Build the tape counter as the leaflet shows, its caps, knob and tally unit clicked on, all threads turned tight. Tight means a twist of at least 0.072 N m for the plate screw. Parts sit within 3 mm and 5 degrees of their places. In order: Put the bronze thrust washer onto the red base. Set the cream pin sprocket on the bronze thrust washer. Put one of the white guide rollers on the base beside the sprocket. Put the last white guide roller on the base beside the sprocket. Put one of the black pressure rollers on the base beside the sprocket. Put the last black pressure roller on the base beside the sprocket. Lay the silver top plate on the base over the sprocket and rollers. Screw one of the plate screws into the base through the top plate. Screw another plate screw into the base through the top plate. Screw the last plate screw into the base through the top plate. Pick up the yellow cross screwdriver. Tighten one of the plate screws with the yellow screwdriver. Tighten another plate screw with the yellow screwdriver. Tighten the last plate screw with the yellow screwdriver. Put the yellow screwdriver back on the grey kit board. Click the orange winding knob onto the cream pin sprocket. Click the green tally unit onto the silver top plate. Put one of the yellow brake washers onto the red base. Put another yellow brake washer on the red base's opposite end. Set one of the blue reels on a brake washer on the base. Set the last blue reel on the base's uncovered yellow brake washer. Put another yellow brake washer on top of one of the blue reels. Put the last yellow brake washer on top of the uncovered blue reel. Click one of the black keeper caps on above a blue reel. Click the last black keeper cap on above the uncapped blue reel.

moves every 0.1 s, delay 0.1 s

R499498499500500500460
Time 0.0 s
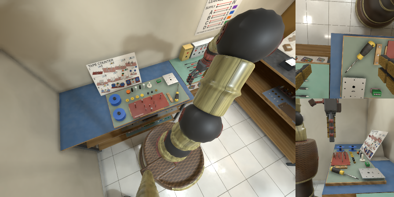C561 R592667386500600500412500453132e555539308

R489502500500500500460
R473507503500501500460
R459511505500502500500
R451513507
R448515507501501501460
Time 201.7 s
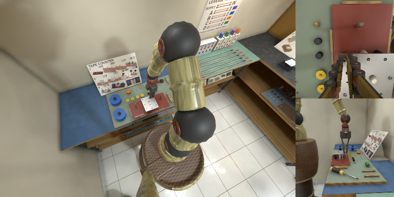C561 R508707374500600500520500402008e523550320

R502499502500559500500
R503499502500559500500
R503499501500559500500
R504499501500559500500
R504499500500559500500
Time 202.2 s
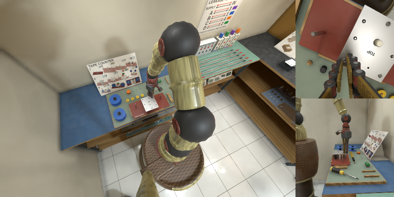C561 R509707376500600500421500439008e523550321

R504499499500559500500
R504499498500560500500
R504499498500560500500
R503499497500559500500
R503499496500559500500
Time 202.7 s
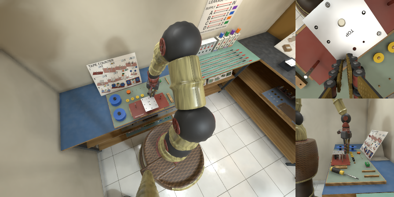C561 R510707376500600501411499546008e524550321

R502499496500559500500
R501499496500559500500
R500499496499559500500
R500499496500559500500
R499499496500559500500
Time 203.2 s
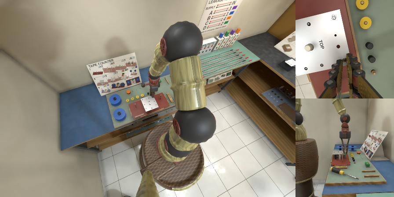C561 R511707375500600500502500600008e524550320

R498499496500559500500
R498499497500560500500
R498499497500555500500
R499499498500534501500
R500499499500512501500
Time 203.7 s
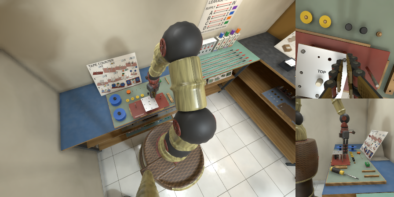C561 R510707373500600500588500548008e524550319

R500499500500502500500
hold
hold
R500499500500500500506
hold
hold
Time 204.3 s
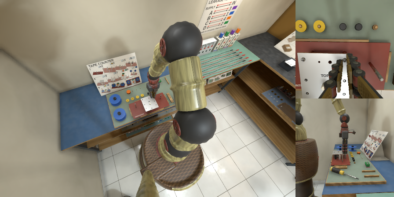C561 R510707373500600500590500544008e523550320

hold
hold
R501500499
R501500499501495500500
R501500500500475500500
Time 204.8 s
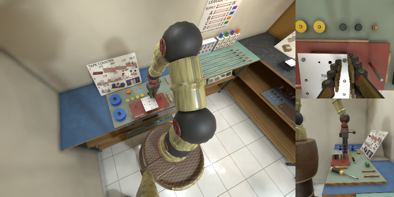C561 R510707374500600501589500546014e524550319

R502499501500453500500
R503499501500442500500
R502498501500441500500
R501498501500441500500
R500497502500441500500
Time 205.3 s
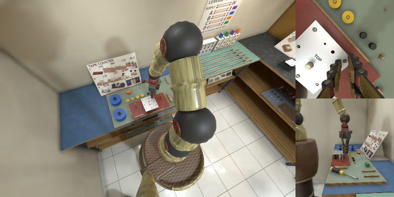C561 R511707374500600500508500600014e524550320

R499498502500441500500
R499498502500440500500
R499499500500440500500
R499499500500441500500
R499499499500441500500
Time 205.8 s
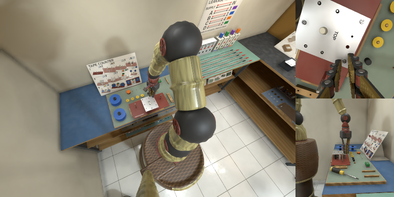C561 R510707375500600501413500550014e524550320

R499498499500441500500
R499498499500441500500
R499499499500441500500
R499499499500441500500
R499499498500441500500
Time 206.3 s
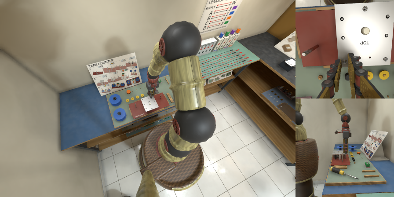C561 R509707375500600501418500443014e523550320

R499498498500441500500
R500499497500441500500
R500499497500441500500
R500499497500441500500
R500498498500441500500
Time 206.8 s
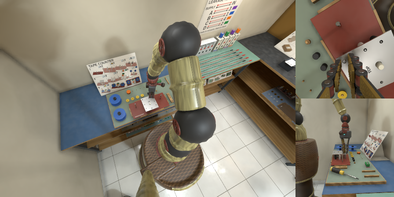C561 R509707374500600500515500401014e523550320

R501499497500441500500
R502499497500441500500
R502500497500441500500
R502500497500441500500
R503500497500445500500
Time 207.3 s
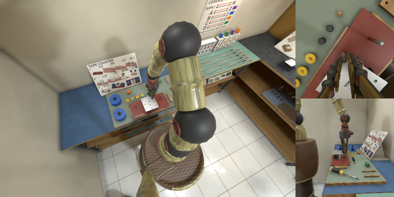C561 R509707373500600500596500471014e523550319

R503500498500465500500
hold
R501500498
R501500498500500500500
hold
hold
